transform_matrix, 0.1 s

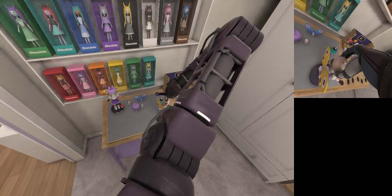R 139 -569 1023, 1 0 -100, 24 -97 0, 42, tips 13 12 105, 20 66 105, 6 67 105, -9 36 47, -18 35 43. Base. Head -68 43. Camera 80 -80 1499, 28 -67 -69, -93 -38 0
matrix: 0.971 0.239 0.009 0.139 0.239 -0.971 0.001 -0.569 0.009 0.001 -1.000 1.023; gripper: 0.042; thumb: 0.013 0.012 0.105; index: 0.020 0.066 0.105; middle: 0.006 0.067 0.105; ring: -0.009 0.036 0.047; little: -0.018 0.035 0.043
base: 0.000 0.000 0.000
head: -1.184 0.756

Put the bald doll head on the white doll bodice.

matrix: 0.971 0.239 0.009 0.139 0.239 -0.971 0.002 -0.569 0.009 0.001 -1.000 1.017; gripper: 0.027; thumb: 0.015 0.032 0.101; index: 0.019 0.056 0.104; middle: 0.004 0.057 0.103
